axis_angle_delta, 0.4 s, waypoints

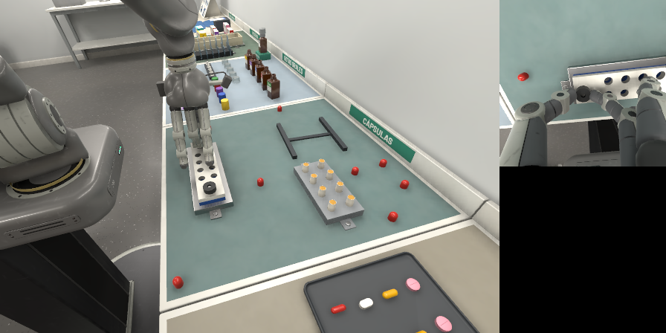R 364 88 59, 0 0 -100, -19 -98 0, 19, tips 0 -22 175, 30 103 173, 0 21 177, -30 98 176. Base. Camera 361 -472 407, 18 74 -65, 96 -28 -6

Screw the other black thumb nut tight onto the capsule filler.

position: 0.0 0.0 0.1; rotation: -0.01 0.00 -1.00 16.5; gripper: 0.4; thumb: 0.0 3.3 -1.7; index: 0.0 0.5 -0.4; middle: 0.0 -4.9 -2.9; ring: 0.0 -0.1 0.0
base: 0.0 0.0 0.0
